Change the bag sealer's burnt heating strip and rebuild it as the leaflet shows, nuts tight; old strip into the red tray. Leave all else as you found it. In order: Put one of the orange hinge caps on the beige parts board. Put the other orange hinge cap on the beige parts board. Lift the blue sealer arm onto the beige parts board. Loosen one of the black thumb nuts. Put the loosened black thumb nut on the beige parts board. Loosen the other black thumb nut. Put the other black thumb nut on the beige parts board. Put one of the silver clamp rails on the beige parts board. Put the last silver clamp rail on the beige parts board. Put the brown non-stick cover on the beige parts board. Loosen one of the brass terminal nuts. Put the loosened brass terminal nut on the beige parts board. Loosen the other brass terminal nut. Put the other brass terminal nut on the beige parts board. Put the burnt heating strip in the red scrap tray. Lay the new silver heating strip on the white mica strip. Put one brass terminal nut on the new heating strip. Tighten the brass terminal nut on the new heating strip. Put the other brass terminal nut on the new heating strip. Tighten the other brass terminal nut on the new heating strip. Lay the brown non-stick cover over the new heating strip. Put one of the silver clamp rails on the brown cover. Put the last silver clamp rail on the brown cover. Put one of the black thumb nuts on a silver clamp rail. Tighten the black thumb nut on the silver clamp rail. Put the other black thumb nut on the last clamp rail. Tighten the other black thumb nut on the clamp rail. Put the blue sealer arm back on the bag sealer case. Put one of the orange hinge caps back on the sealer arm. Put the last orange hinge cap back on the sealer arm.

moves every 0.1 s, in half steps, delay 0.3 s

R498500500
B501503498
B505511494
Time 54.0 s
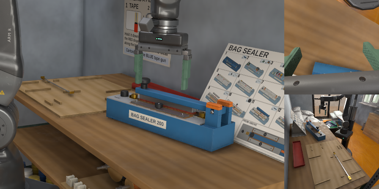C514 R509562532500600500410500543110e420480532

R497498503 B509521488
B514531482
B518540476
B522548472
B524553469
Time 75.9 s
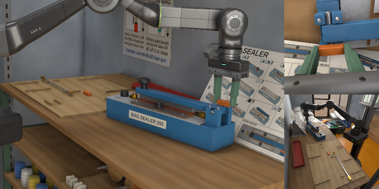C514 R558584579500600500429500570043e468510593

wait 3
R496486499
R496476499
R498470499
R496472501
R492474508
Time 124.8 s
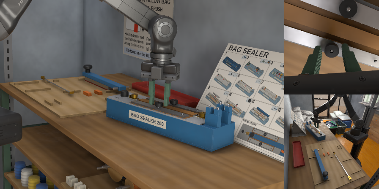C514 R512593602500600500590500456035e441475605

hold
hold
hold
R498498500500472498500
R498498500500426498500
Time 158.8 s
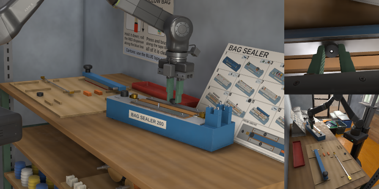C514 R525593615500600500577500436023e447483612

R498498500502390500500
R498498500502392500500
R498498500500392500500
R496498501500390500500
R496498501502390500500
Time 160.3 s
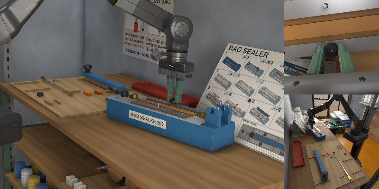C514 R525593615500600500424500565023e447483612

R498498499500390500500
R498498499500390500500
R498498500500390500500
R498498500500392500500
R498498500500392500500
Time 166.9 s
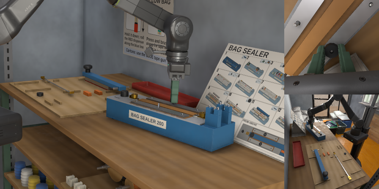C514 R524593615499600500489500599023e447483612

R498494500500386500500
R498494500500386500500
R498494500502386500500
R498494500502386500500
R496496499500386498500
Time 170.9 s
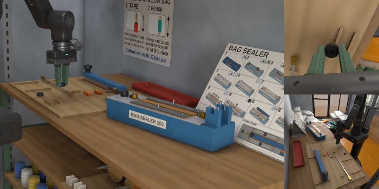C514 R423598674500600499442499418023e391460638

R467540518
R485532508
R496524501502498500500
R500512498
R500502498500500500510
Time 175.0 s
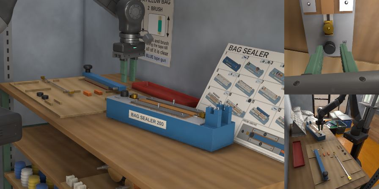C514 R489583636500600500434500425029e420463619

R584496448500504498500
R581500451500504498500
R574502457
R553508466500502498500
R532512480
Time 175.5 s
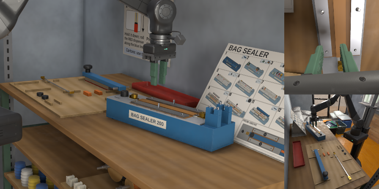C514 R514581621500600500431500428029e435472614

R512508491
hold
hold
hold
R498498500
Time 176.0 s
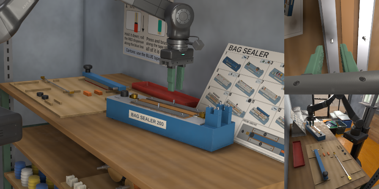C514 R525584615500600500430500428029e444479611

hold
R496498501
R496496501
R496496501
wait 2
R498516500
R498536500
R498542500
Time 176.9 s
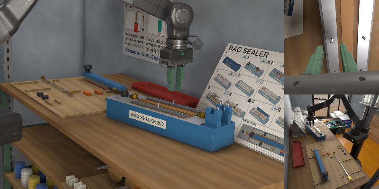C514 R525583615500600500430500428029e444479611

R496538501
R496530501
R498522500
R500510500
R500502502
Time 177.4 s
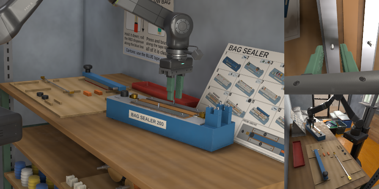C514 R525592615500600500430500428029e447483612

hold
hold
R498500500
R496502501
hold
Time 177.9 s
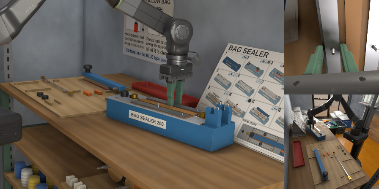C514 R525595616500600500430500428030e448484612

R498500499500500500471
hold
R495498497
hold
hold
hold
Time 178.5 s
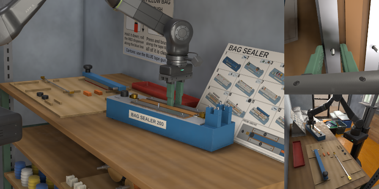C514 R525596616500600499430500428029e449485612

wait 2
R498480500
R498464500
R496454501
R493456506
R480462528500502500500
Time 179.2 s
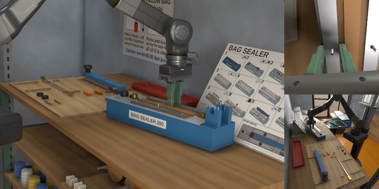C514 R525595615500600499430499428026e448484612

R464468552
R448478573500504500500
R442486582
R441492587500504502500
R439496587500504502500
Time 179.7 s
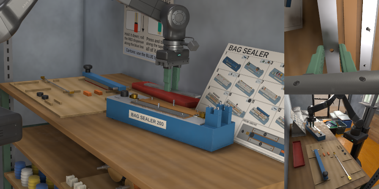C514 R521584621500600499430500429026e441478614

R439498587502504500500
R439500585502504500500
R439502585500506500500
R439504587
R439504587500504500500
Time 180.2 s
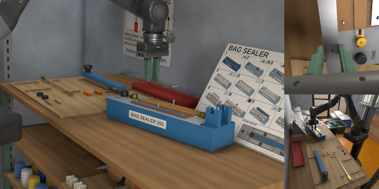C514 R505583646500600500427500432026e431472624

R441506587
R441508585502504501500
R441508585502506501500
R441508585
R441510585500504500500
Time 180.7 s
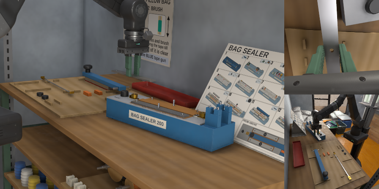C514 R489584670500600499424500435026e422471636

R441512585500504500500
R441514585500504500500
R443514584502504500500
R443514584502504500500
R443516584500504502500
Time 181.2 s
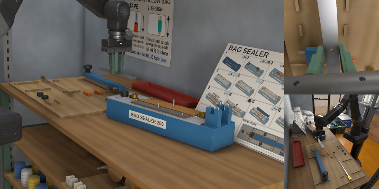C514 R473588694500600499421500438026e414474648

R443518584500504502500
R442522582502504500500
R442524582502504500500
R444526582500504500500
R446530580500504500500
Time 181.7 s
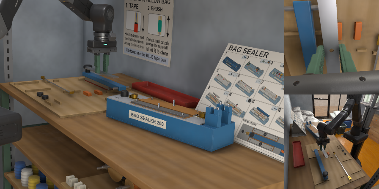C514 R457593718500600499419499442026e407481661

R447538575502504500500
R451542570
R465542550502502501500
R480540528
R492532510
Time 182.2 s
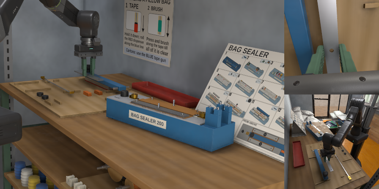C514 R441601741500600499416500445026e400494675

R498524500
hold
R501502498500500500510
R501498498500500500508
hold
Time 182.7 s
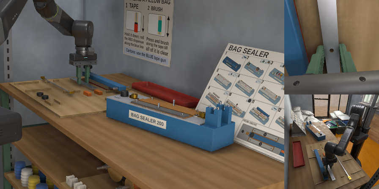C514 R436612750500600500416500446026e398503682

hold
hold
hold
hold
hold
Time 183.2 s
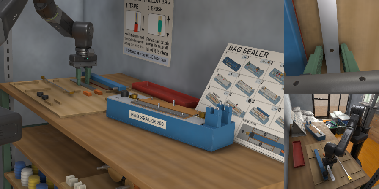C514 R436613750500600500416500446034e398503682

hold
hold
R501498496
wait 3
R501476496
R504454491
R517446463
R533450434500498500495
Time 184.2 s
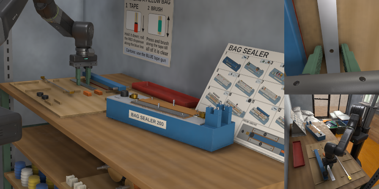C514 R436613749500600500416500446034e398503682

R543456417500496500500
R546466410500496500500
R547472406500496500500
R547476406500496500500
R547476406500496500500
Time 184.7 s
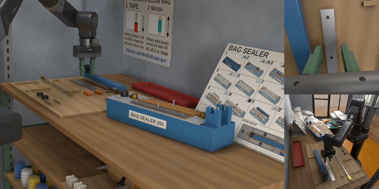C514 R443600737500600500417500445034e400490672

R547478406498496499500
R549480405498496499500
R549480405500496500500
R547480406500496500500
R547482406498496500500
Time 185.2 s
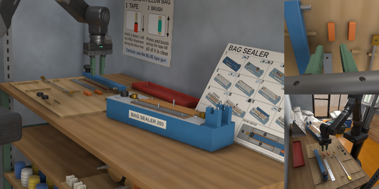C514 R456594711500600500419500441029e407478657

R547484406498496500500
R547484406500496498500
R547484406500496498500
R547484406500496500500
R547486406498496500500
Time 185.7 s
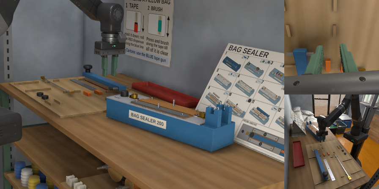C514 R469589685499600500421500438029e413470643

R549486405498496499500
R547486406500496498500
R547488406500496500500
R547490406500496500500
R547490406500496500500
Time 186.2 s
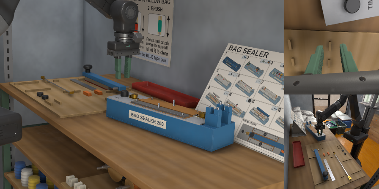C514 R483585659500600500424500435029e419466630

R547488406498496499500
R547490406498496499500
R547494406500496500500
R547496406500496500500
R544498411498496499500
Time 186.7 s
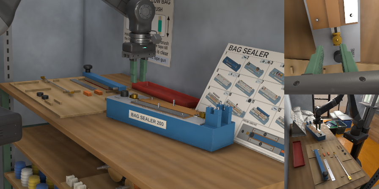C514 R495582635500600501426500432029e425466617

R539500416498496499500
R530506437
R519510460500498500500
R506506482
hold
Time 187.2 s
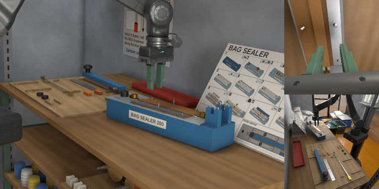C514 R510582607500600500429500429029e434469606

R496498501500500498500
hold
hold
R498498499
hold
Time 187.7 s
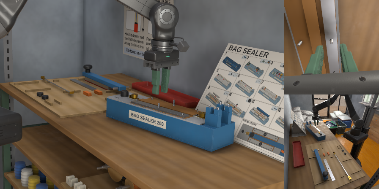C514 R512583602500600500430500428029e437471604

R496498501
hold
R496498501
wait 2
R496516501
R496536501
R498542500
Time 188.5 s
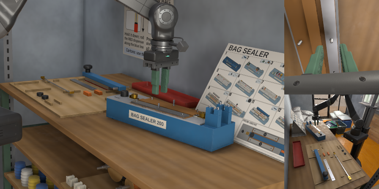C514 R512583602500600500430500428029e436471604

R498538499
R496532499
R496522499
R496510499
R495502497
